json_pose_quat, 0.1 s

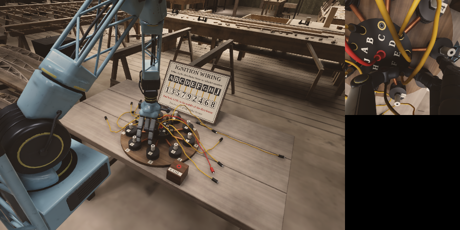R 588 -2 946, -2 -3 -100, -98 -20 3, 8, tips 0 -18 157, 30 95 176, 0 13 160, -30 95 176. Base. Camera -124 -454 1621, 75 35 -56, 46 -88 6
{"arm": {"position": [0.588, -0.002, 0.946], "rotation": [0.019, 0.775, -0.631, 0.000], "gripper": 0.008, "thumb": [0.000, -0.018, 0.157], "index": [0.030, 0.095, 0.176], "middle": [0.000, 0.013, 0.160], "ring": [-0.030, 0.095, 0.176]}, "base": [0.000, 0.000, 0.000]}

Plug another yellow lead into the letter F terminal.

{"arm": {"index": [0.030, 0.094, 0.176], "middle": [0.000, 0.014, 0.160], "ring": [-0.030, 0.094, 0.177]}}
